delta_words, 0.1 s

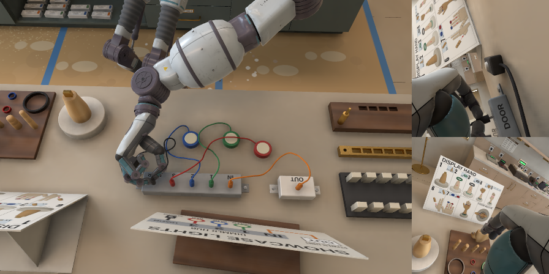R -458 498 628, 0 100 0, -42 0 -91, 119, tips 21 -14 152, 30 130 154, 6 130 155. L -135 763 287, 50 34 -80, 84 5 54, 0, tips 22 -42 133, 27 -67 137, 9 -56 78. Camera 820, 0 88 48, 100 0 0

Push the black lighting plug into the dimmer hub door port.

R right 0 L right 0 tipaway 0t503489496i503512493m500501500
